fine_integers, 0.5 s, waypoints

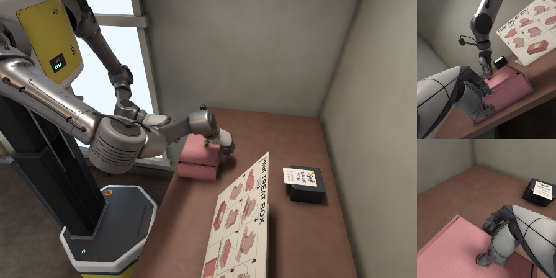R 634 -1 866, -28 40 -87, 96 8 -27, 67, tips 12 8 134, 25 90 135, 7 90 136, -12 91 132. L 442 19 876, 47 -6 -88, -88 10 -47, 26, tips 15 -30 135, 25 -71 136, 6 -75 136, -11 -71 131. Base. Camera 631 -760 1551, -3 76 -65, 100 3 -1
63442,-79,86558,-18431,-18824,-1245,6651,1153,754,13397,2523,9016,13550,659,9033,13552,-1186,9063,13173,44166,1874,87558,-18479,20703,-5247,2596,1520,-3039,13460,2462,-7060,13561,633,-7450,13639,-1112,-7102,13126,0,0,0

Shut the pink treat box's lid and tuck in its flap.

63335,-9,86052,-18746,-19431,-2052,5084,1254,1301,13378,2519,8966,13550,654,8965,13553,-1182,9013,13174,44229,1880,87487,-18485,20710,-5207,2508,1503,-3102,13458,2459,-7077,13560,632,-7111,13593,-1146,-7046,13122,-3,-5,3
